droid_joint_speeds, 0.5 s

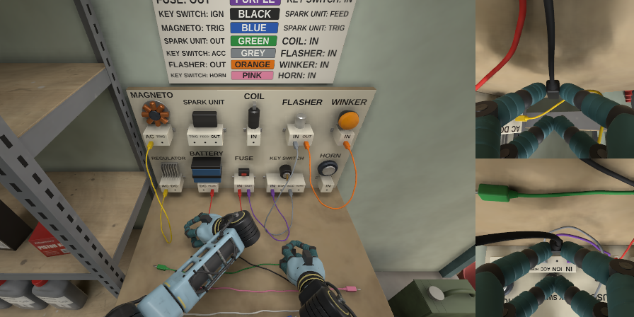R joints -20 22 -28 122 -30 -51 -41, 444 -159 898, 83 -1 -56, 1 100 0, 5, tips 19 -9 129, 19 12 130, -19 4 130, -19 -5 130. L joints 26 -7 -42 63 -39 -98 10, 524 139 872, 37 69 -62, -88 47 0, 10, tips 18 11 131, 19 -15 131, -19 -7 133, -19 6 133. Torso joints 791. Base. Head 0 41. Camera 137 -1 1500, 75 0 -66, 0 -100 0

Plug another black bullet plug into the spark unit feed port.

[0.66, -0.15, -0.02, -0.60, 0.33, 0.04, -0.17, 1.00, 0.000, 0.000, 0.000, 0.000, 0.000, 0.000, 0.000, 0.000, 0.000, 0.000, 0.000, 0.000, -0.21, 0.55, -0.19, 1.01, 0.34, 0.46, -0.85, 1.00, 0.000, -0.056, -0.044, 0.000, 0.075, -0.076, 0.000, 0.067, -0.086, 0.000, -0.069, -0.092, 0.000, 0.000, 0.000, 0.000, 0.00, 0.00]
